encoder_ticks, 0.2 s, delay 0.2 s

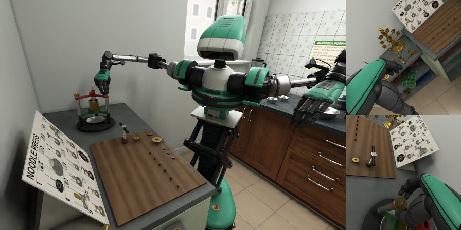R joints 65 108 -54 87 129 -71 -54, 387 -562 234, 0 0 -100, 84 54 0, 27, tips 13 26 123, 24 69 125, 7 67 124, -9 40 58, -21 39 53. L joints 79 123 -48 121 128 -72 -25, 322 411 322, 1 0 -100, -87 50 -1, 96, tips 15 12 123, 21 -106 124, 4 -106 125, -13 -107 122, -28 -104 102. Torso joints 230. Base. Camera 1003 338 539, -77 -51 -39, -57 82 5
2786,3278,1432,3042,3513,1244,1438,27,13,26,123,24,69,125,7,67,124,-9,40,58,-21,39,53,2951,3444,1506,3423,3506,1225,1767,96,15,12,123,21,-106,124,4,-106,125,-13,-107,122,-28,-104,102,230,0,0,2048

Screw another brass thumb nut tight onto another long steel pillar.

2811,3075,1543,2820,3441,894,1103,17,16,37,121,23,63,124,6,63,123,-10,41,65,-20,39,59,2952,3446,1504,3424,3508,1224,1765,96,15,12,123,21,-106,124,4,-106,125,-13,-107,122,-28,-104,102,230,0,0,2048
